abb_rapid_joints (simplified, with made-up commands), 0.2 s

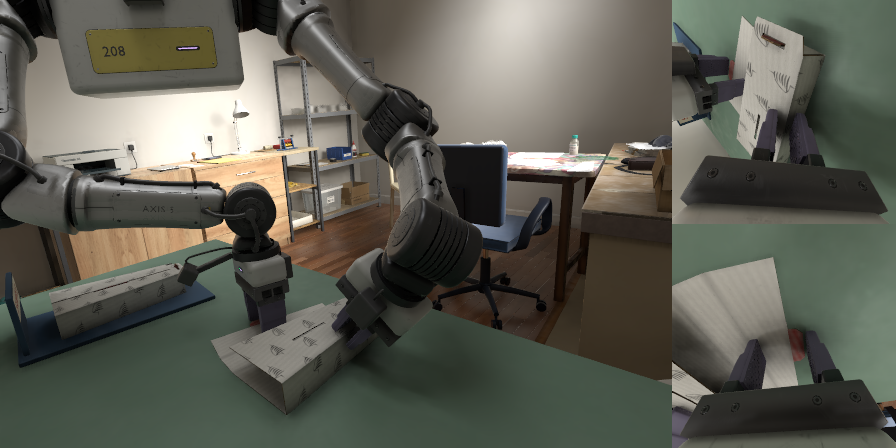R joints 44 -1 -95 81 43 -80 -17, 341 119 13, 4 1 -100, -97 -26 -4, 51. L joints 38 28 -51 61 81 -98 -33, 474 221 44, -52 -38 -76, 62 44 -65, 19. Torso joints 474. Base. Camera 918 96 316, -93 24 -27, 27 96 -8
T_ROB_R: MoveAbsJ [44.4,-0.6,-95.2,80.9,42.9,-79.7,-16.9], v10, fine, tool0;
T_ROB_R: g_MoveTo 51.3;
T_ROB_L: MoveAbsJ [38.3,27.5,-50.8,61.0,81.1,-98.1,-33.2], v10, fine, tool0;
T_ROB_L: g_MoveTo 18.8;
Set_torso [473.7];
Set_base [0.0,0.0,0.0];

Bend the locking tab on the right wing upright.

T_ROB_R: MoveAbsJ [44.7,-0.6,-94.9,80.7,42.8,-79.5,-17.1], v30, fine, tool0;
T_ROB_R: g_MoveTo 50.5;
T_ROB_L: MoveAbsJ [37.8,27.6,-51.0,61.3,80.6,-97.3,-33.1], v20, fine, tool0;
T_ROB_L: g_MoveTo 17.8;
Set_base [0.2,0.1,0.0];
